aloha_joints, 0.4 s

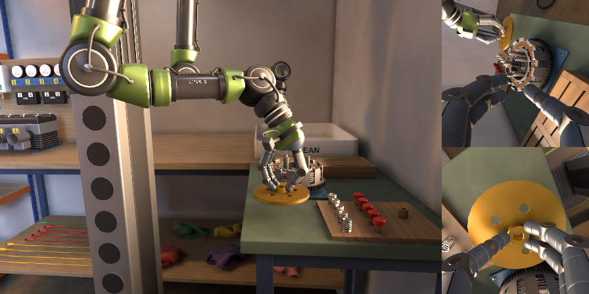R joints -23 -25 114 -29 -63 -125, 341 -153 927, -2 5 -100, -91 41 4, 16, tips 0 -15 144, 12 19 146, -12 18 147. L joints 23 -13 110 20 -108 -97, 360 174 1016, 9 -87 -48, -20 46 -87, 20, tips 0 19 146, 12 -18 146, -12 -18 147. Torso joints 810. Base. Camera 296 -873 1167, -13 97 -20, 99 12 -3
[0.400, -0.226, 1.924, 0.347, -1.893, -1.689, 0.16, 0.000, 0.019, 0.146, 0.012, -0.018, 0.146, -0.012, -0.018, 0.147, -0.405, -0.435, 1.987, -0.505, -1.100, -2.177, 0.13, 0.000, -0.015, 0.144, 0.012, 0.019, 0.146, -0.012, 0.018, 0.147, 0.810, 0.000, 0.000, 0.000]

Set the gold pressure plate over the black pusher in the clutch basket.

[0.400, -0.226, 1.923, 0.347, -1.892, -1.690, 0.16, 0.000, 0.020, 0.146, 0.012, -0.017, 0.146, -0.012, -0.019, 0.147, -0.635, -0.267, 2.039, -0.561, -1.448, -1.968, 0.01, 0.000, 0.003, 0.136, 0.012, 0.004, 0.141, -0.012, 0.000, 0.140, 0.811, 0.000, 0.000, 0.000]
